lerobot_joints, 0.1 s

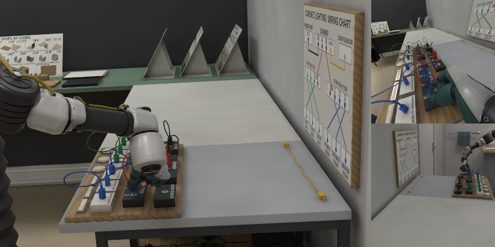R joints -17 60 88 120 -50 -31, 335 -379 888, -10 66 -74, 98 19 4, 2, tips 15 34 124, 16 58 126, 7 45 65, -10 43 57, -22 42 52. Torso joints 455. Base. Camera -439 -1380 1363, 67 70 -25, 71 -70 -6
{"j1.pos": -17.2, "j2.pos": 60.1, "j3.pos": 87.9, "j4.pos": 120.2, "j5.pos": -49.8, "j6.pos": -30.9, "grip.pos": 2, "thumb_x.pos": 15.4, "thumb_y.pos": 34.4, "thumb_z.pos": 124.4, "index_x.pos": 15.7, "index_y.pos": 58.0, "index_z.pos": 126.3, "middle_x.pos": 6.5, "middle_y.pos": 44.9, "middle_z.pos": 64.5, "ring_x.pos": -10.0, "ring_y.pos": 42.7, "ring_z.pos": 57.0, "little_x.pos": -22.2, "little_y.pos": 41.7, "little_z.pos": 51.9, "t1.pos": 454.5, "forward.pos": 0.0, "left.pos": 0.0, "turn_left.pos": 0.0}

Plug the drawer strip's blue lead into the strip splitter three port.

{"j1.pos": -16.8, "j2.pos": 59.5, "j3.pos": 87.3, "j4.pos": 119.6, "j5.pos": -50.2, "j6.pos": -31.1, "grip.pos": 0, "thumb_x.pos": 16.2, "thumb_y.pos": 41.7, "thumb_z.pos": 122.3, "index_x.pos": 16.9, "index_y.pos": 50.2, "index_z.pos": 123.0, "middle_x.pos": 6.5, "middle_y.pos": 45.0, "middle_z.pos": 64.1, "ring_x.pos": -10.0, "ring_y.pos": 42.7, "ring_z.pos": 56.9, "little_x.pos": -21.1, "little_y.pos": 40.8, "little_z.pos": 51.6, "t1.pos": 454.5, "forward.pos": 0.2, "left.pos": 0.0, "turn_left.pos": 0.0}
